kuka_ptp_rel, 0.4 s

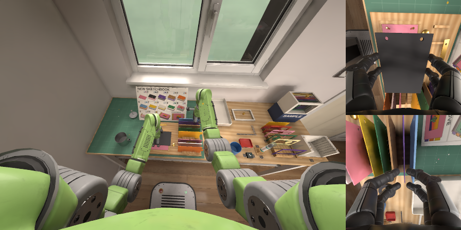R joints -5 19 27 55 135 126 141, 585 -156 158, -1 0 -100, 100 -1 -1, 13, tips 18 -15 146, 18 14 147, -18 14 147, -18 -14 146. L joints -11 -22 52 68 140 115 -29, 451 131 108, 6 1 -100, 100 -3 6, 102, tips 18 59 147, 18 -59 147, -18 -59 147, -18 59 147. Torso joints 833. Base. Head 2 55. Camera 107 3 889, 58 2 -82, 4 -100 0

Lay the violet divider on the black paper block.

R: PTP_REL {A1 0.12, A2 -0.18, A3 -0.10, A4 0.30, A5 0.30, A6 -0.37, A7 0.17}
R: GRIP(12.9)
L: PTP_REL {A1 0.41, A2 3.04, A3 -3.56, A4 -3.25, A5 1.95, A6 -2.39, A7 1.50}
L: GRIP(87.5)
